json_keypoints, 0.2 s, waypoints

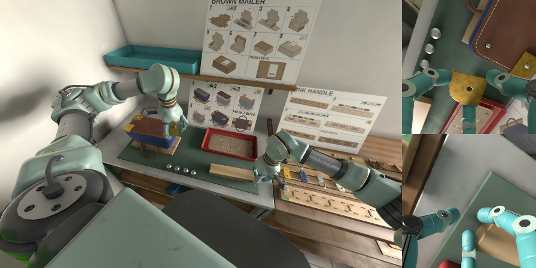R 460 -44 831, 0 0 -100, -26 96 0, 26, tips 0 -21 147, 18 10 146, -18 10 146. L 392 356 989, 5 8 -100, 30 95 9, 47, tips 0 32 147, 28 -16 147, -27 -15 147. Base. Camera 95 43 1405, 59 35 -73, 50 -86 0
{"right": {"points": [460.2, -43.9, 951.0, 466.3, -66.2, 831.0, 454.2, -21.9, 831.0], "thumb": [0.0, -21.5, 146.7], "index": [18.0, 10.3, 146.0], "middle": [-17.9, 10.2, 146.4]}, "left": {"points": [385.6, 347.4, 1108.6, 402.2, 388.4, 992.1, 381.8, 324.5, 986.2], "thumb": [0.0, 32.0, 146.6], "index": [27.6, -16.1, 146.7], "middle": [-27.0, -15.5, 146.7]}, "base": [0.0, 0.0, 0.000]}

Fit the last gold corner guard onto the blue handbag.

{"right": {"points": [460.3, -44.2, 951.2, 466.3, -66.5, 831.2, 454.3, -22.2, 831.1], "thumb": [0.0, -22.1, 147.4], "index": [18.0, 10.9, 146.0], "middle": [-18.1, 10.2, 146.3]}, "left": {"points": [385.6, 375.9, 1096.5, 405.5, 410.7, 980.3, 379.6, 365.3, 974.2], "thumb": [0.0, 23.4, 144.3], "index": [17.5, -8.4, 142.7], "middle": [-17.1, -9.4, 143.5]}, "base": [0.0, -0.1, 0.000]}
